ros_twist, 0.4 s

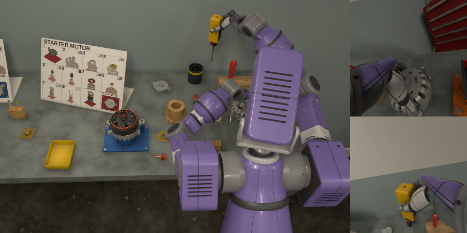R 691 60 427, 33 63 -71, 93 -34 13, 34, tips 24 28 127, 21 79 127, 3 75 128, -13 71 123. L 588 -102 66, 4 -9 -99, -70 71 -9, 96, tips 16 15 121, 22 -113 121, 4 -113 123, -13 -110 120. Base. Camera -467 290 1151, 68 -4 -73, -4 -100 2

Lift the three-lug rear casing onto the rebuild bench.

right_twist: {linear: {x: 0.000, y: 0.000, z: 0.000}, angular: {x: 0.00, y: 0.00, z: 0.00}}
right_gripper: {position: 0.020}
right_thumb: {thumb_x: 0.000, thumb_y: 0.000, thumb_z: 0.000}
right_index: {index_x: 0.000, index_y: 0.000, index_z: 0.000}
right_middle: {middle_x: 0.000, middle_y: 0.000, middle_z: 0.000}
right_ring: {ring_x: 0.000, ring_y: 0.000, ring_z: 0.000}
left_twist: {linear: {x: -0.001, y: 0.000, z: -0.050}, angular: {x: 0.00, y: 0.00, z: 0.00}}
left_gripper: {position: 0.096}
left_thumb: {thumb_x: 0.002, thumb_y: -0.002, thumb_z: 0.000}
left_index: {index_x: 0.000, index_y: 0.004, index_z: -0.002}
left_middle: {middle_x: 0.000, middle_y: 0.000, middle_z: 0.000}
left_ring: {ring_x: 0.000, ring_y: 0.000, ring_z: 0.000}
cmd_vel: {linear: {x: 0.000, y: 0.000}, angular: {z: 0.000}}
